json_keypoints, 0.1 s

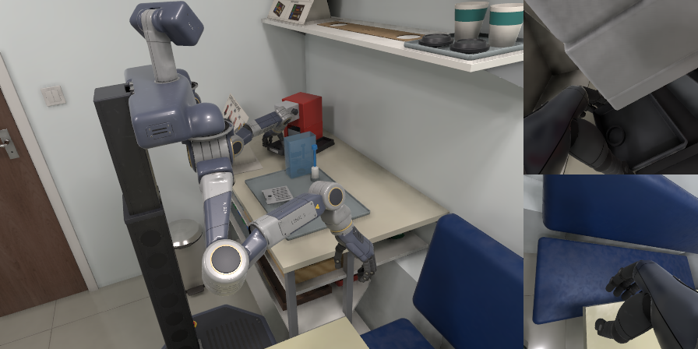R 365 -403 114, -22 11 -97, 79 -56 -25, 44, tips 15 17 124, 21 76 126, 4 77 125, -12 77 122, -27 79 109. L 540 549 46, 19 7 -98, 36 -93 0, 96, tips 15 16 122, 21 -105 124, 4 -105 125, -13 -105 122, -28 -98 105. Base. Camera -51 -1045 827, 26 84 -48, 94 -34 -9
{"right": {"points": [391.1, -416.5, 230.1, 339.1, -385.1, 121.7, 390.2, -420.9, 105.9], "thumb": [15.0, 17.1, 124.4], "index": [20.6, 76.2, 125.9], "middle": [3.6, 76.6, 125.0], "ring": [-12.4, 76.9, 121.8], "little": [-27.4, 78.8, 109.2]}, "left": {"points": [517.9, 540.6, 163.3, 561.2, 495.2, 45.7, 519.2, 603.4, 45.8], "thumb": [14.6, 16.1, 121.6], "index": [21.0, -105.1, 124.2], "middle": [4.2, -104.9, 125.5], "ring": [-12.6, -104.9, 121.7], "little": [-27.7, -98.4, 105.4]}, "base": [0.0, 0.0, 0.000]}

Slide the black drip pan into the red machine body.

{"right": {"points": [391.0, -416.5, 230.1, 338.9, -385.0, 121.8, 390.2, -420.9, 105.9], "thumb": [15.1, 17.1, 124.4], "index": [21.0, 77.0, 125.9], "middle": [3.6, 76.6, 124.9], "ring": [-12.5, 77.3, 121.7], "little": [-27.3, 78.7, 109.2]}, "left": {"points": [522.6, 542.1, 163.9, 565.1, 498.9, 46.3, 524.9, 602.8, 46.3], "thumb": [14.6, -5.8, 126.7], "index": [21.1, -93.1, 127.9], "middle": [3.9, -98.7, 126.1], "ring": [-12.5, -101.2, 122.4], "little": [-27.9, -100.1, 105.1]}, "base": [0.1, 0.0, 0.000]}
